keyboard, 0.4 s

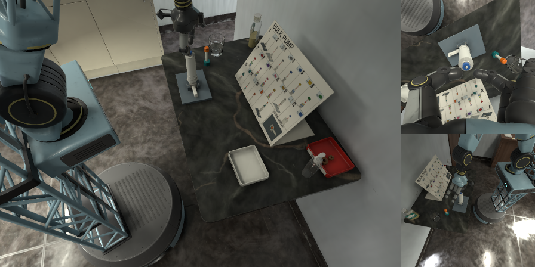R -69 580 803, 2 100 10, 22 -10 97, 22, tips 0 -24 158, 30 122 159, 0 22 160, -30 125 157. Camera 1551, -3 83 55, 100 4 0

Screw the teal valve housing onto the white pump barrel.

> d16 r6 w40 k2 q23 l2 z20 thumb 0 -8 0 middle 0 7 0
